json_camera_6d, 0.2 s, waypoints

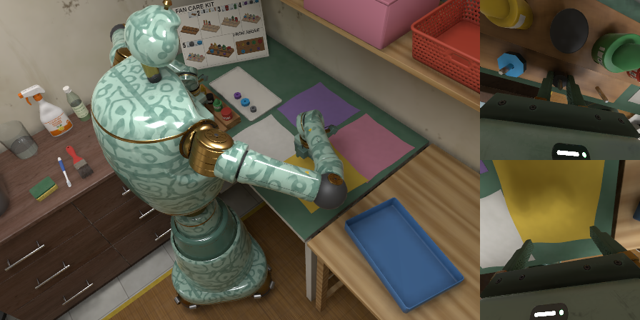R 248 12 1364, 14 60 79, 59 59 -56, 110. L -176 -212 1727, 16 60 78, 67 51 -53, 26. Base. Camera 1237, -14 -60 -79
{"right": {"position": [0.248, 0.012, 1.364], "rotation": [0.795, -0.543, 0.270, 0.589, 0.586, -0.556], "gripper": 0.110}, "left": {"position": [-0.176, -0.212, 1.727], "rotation": [0.721, -0.611, 0.326, 0.674, 0.512, -0.532], "gripper": 0.026}, "base": [0.000, 0.000, 0.000]}

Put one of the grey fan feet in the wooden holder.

{"right": {"position": [0.248, 0.012, 1.364], "rotation": [0.795, -0.543, 0.270, 0.589, 0.586, -0.556], "gripper": 0.110}, "left": {"position": [-0.176, -0.210, 1.730], "rotation": [0.721, -0.612, 0.325, 0.675, 0.512, -0.532], "gripper": 0.022}, "base": [0.000, 0.000, 0.000]}
